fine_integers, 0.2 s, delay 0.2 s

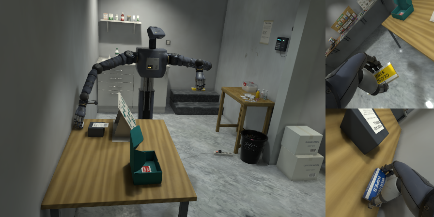R 531 -649 29, 0 -21 -98, 100 -2 0, 95, tips 15 -9 124, 21 102 125, 4 100 125, -12 94 121, -28 107 101. L 560 300 343, 0 0 -100, -98 18 0, 45, tips 15 -13 124, 21 -73 125, 4 -73 125, -12 -73 121, -28 -70 109. Base. Camera 2442 -503 861, -91 25 -34, 24 97 8
53093,-64876,2923,21338,20860,-2252,9550,1488,-942,12387,2079,10189,12545,375,10026,12494,-1231,9441,12129,-2810,10669,10073,56005,29984,34316,-20125,24097,7,4493,1550,-1327,12440,2102,-7326,12540,421,-7314,12457,-1216,-7336,12129,-2766,-7040,10898,0,0,0

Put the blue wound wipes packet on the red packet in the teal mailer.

52987,-64928,6614,21347,20844,-2245,8084,1507,756,12702,2073,9528,12723,381,9450,12511,-1230,9503,12129,-2800,10589,10068,55969,30036,34336,-20125,24097,-3,3043,1592,-2615,12319,2109,-6767,12462,453,-6827,12296,-1256,-7175,12114,-2764,-7064,10896,-1,0,1
